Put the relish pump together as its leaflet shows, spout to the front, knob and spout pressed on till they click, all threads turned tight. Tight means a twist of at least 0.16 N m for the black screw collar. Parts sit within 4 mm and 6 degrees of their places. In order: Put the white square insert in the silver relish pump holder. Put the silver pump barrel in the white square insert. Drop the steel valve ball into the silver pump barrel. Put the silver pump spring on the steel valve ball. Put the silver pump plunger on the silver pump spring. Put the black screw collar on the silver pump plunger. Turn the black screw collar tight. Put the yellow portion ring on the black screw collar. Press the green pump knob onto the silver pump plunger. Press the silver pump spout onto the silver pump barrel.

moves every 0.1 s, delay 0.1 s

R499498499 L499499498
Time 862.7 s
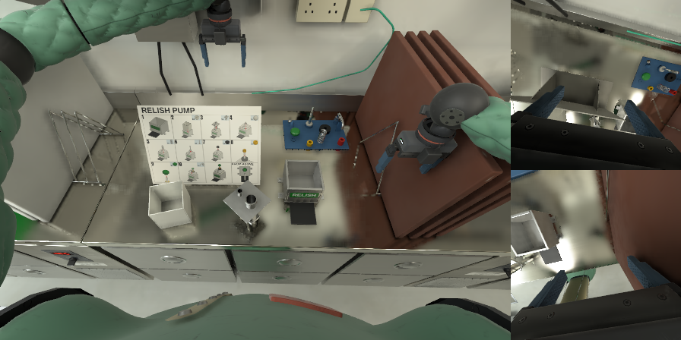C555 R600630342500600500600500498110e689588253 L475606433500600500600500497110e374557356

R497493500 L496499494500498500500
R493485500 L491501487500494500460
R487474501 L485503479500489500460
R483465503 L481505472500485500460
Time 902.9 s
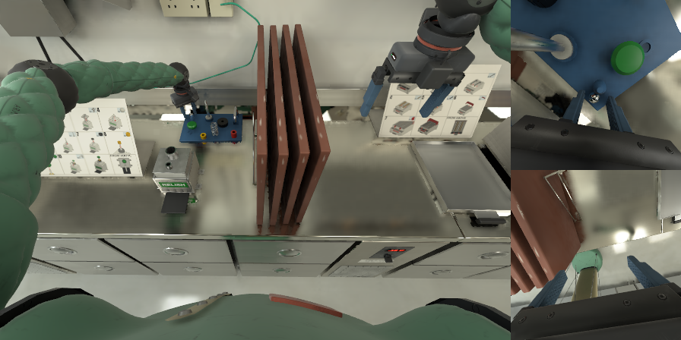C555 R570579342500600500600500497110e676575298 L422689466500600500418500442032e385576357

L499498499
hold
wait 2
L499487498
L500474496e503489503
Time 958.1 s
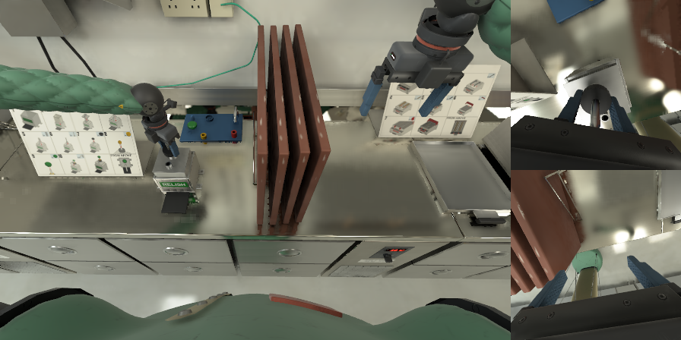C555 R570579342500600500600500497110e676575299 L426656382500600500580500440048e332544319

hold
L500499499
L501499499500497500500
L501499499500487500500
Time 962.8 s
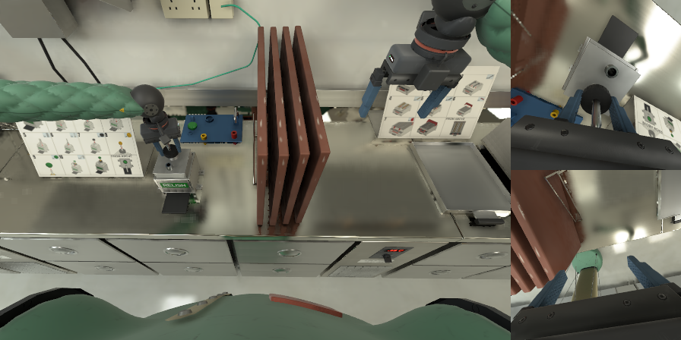C555 R571581342500600500600500497110e677576299 L426657382500600500403500477048e329555315

L499499499500517500500
L499499499500517500500
L500500499500519500500e505496508
L500500499500531500500
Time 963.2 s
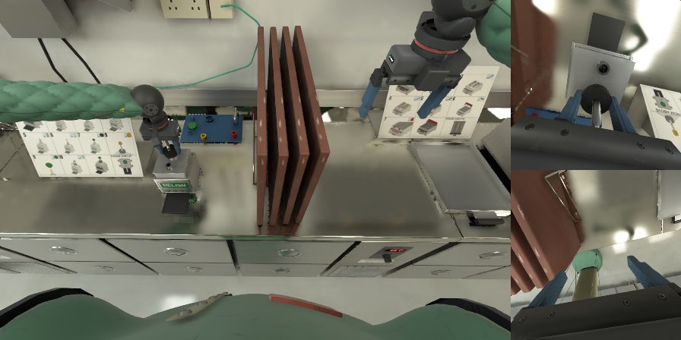C555 R570581342500600500600500497110e677576299 L426657382500600500400500504048e329555315

L499500499500545500500
L499500499500551500500e506497508
L499500499500552500500
L499500499500553500500
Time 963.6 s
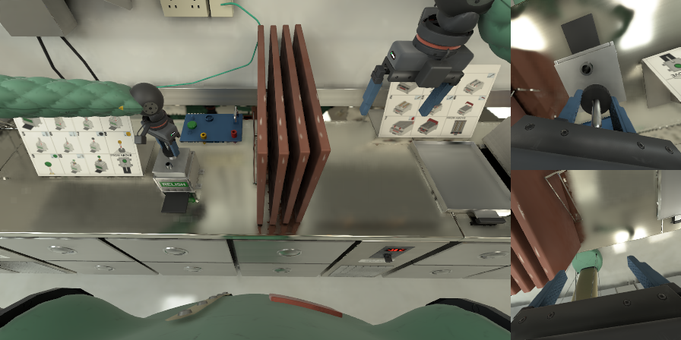C555 R570579343500600500600500497110e676575299 L426656382500600500420500560048e329551316

L499501499500552500500e506496509
L499501499500552500500
L499501499500552500500
L499501499500552500500e506498507
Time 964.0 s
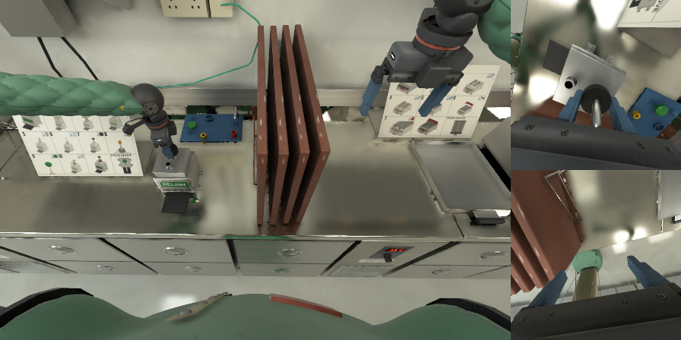C555 R570579343500600500600500497110e676575299 L426656382500600500489500599048e330550317

L499501499500550500500
L499501499500539500500e505496507
L499501499500528500500
L499501499500523500500
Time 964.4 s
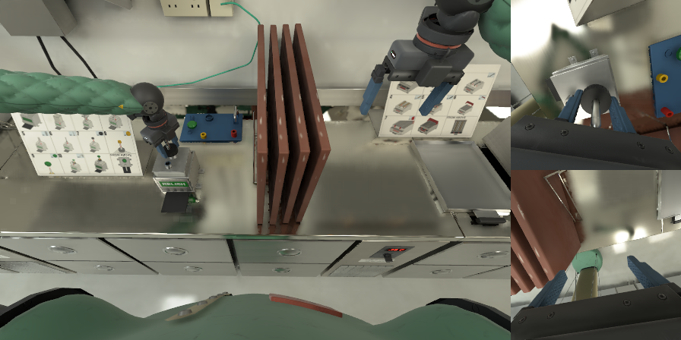C555 R570579343500600500600500497110e676575300 L426656382500600500557500582048e331547318

L499501499500522500500
L499501499500523500500
L499501499500523500500
L499501499500522500500e504498506
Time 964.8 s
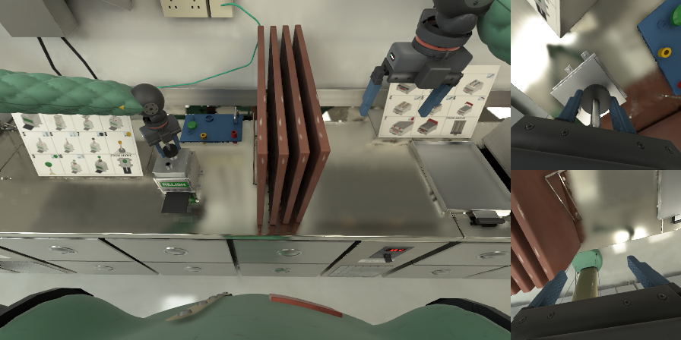C555 R570580343500600500600500497110e676575299 L426657382500600500582500557048e331547318

L499502499500523500500
L499502499500522500500
L499502499500522500500
L499502499500523500500e506500507
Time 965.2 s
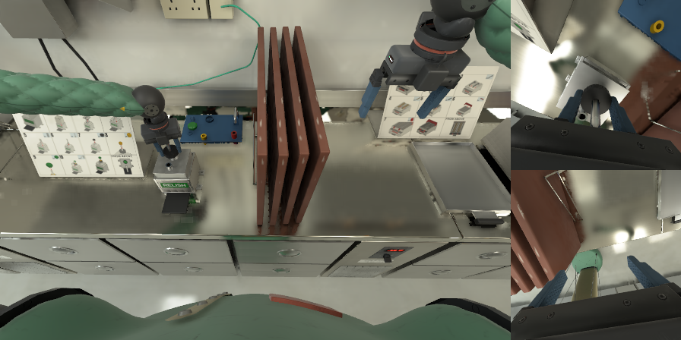C555 R570581343500600500600500497110e676576299 L426658382500600500596500527048e331547319

R499499499e498503503 L500499499500495500500
Le504504505
hold
hold
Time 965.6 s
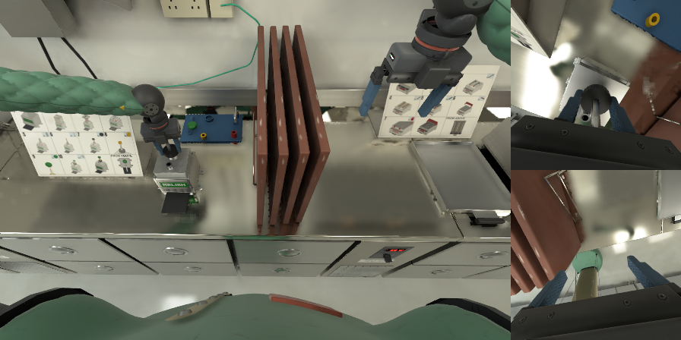C555 R570580343500600500600500497110e676575299 L426657382500600500598500522048e332546319

hold
L499499499500503500500
L499500499500507500500
L499501499500511500500
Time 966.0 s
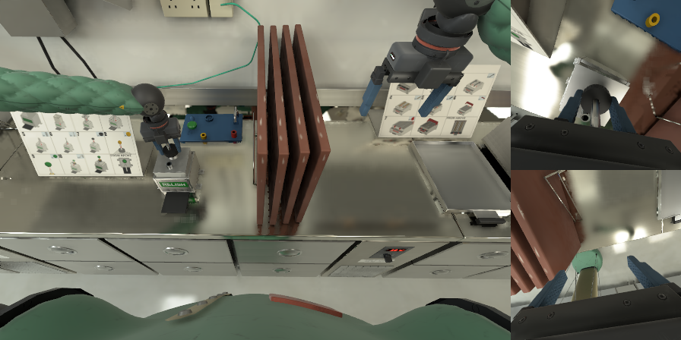C555 R570580342500600500600500497110e676575299 L426656382500600500598500520048e331546318

L499501499500513500500
L499502499500511500500
L499502499500508500500
L499502499500505500500
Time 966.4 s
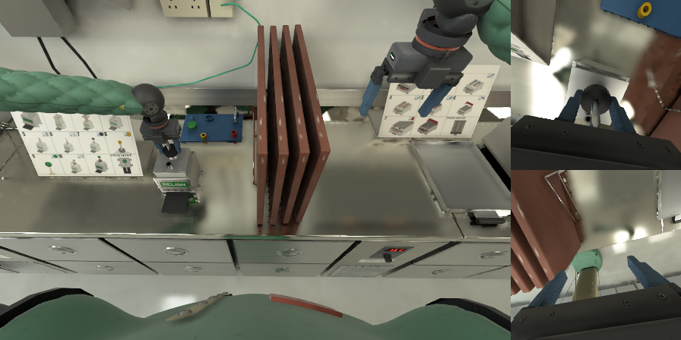C555 R570580343500600500600500497110e676575299 L426657382500600500600500505048e331546319

hold
hold
L499501498
L500500498
L501500498
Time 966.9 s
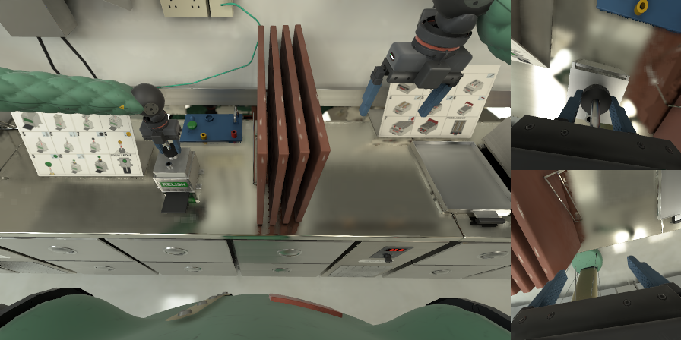C555 R570580343500600500600500497110e676575299 L426657382500600500600500501048e331546319

L501499498
hold
L501499498500501500510
hold
L501499498
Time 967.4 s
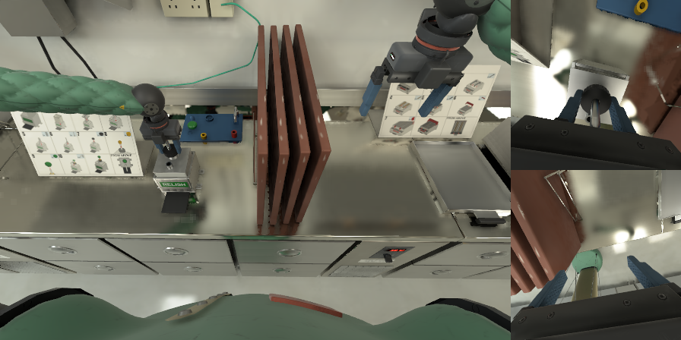C555 R570580342500600500600500497110e677575299 L426656382500600500600500500048e332546318

hold
L500497499
L500488499
L500476499e500489500
